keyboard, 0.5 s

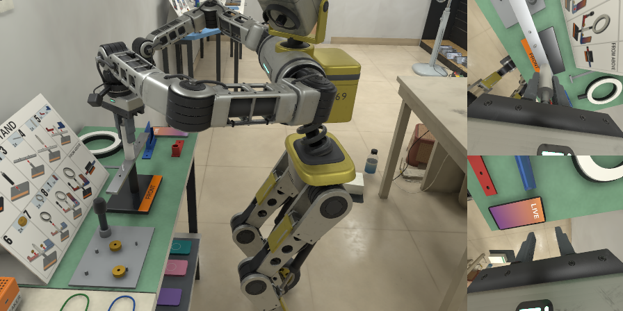R -296 575 1295, 0 100 0, -100 0 -1, 40. L -271 480 884, 0 100 0, -79 0 62, 24. Base. Camera 1472, 1 52 86, 100 -1 0

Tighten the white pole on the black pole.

L> e59 x4
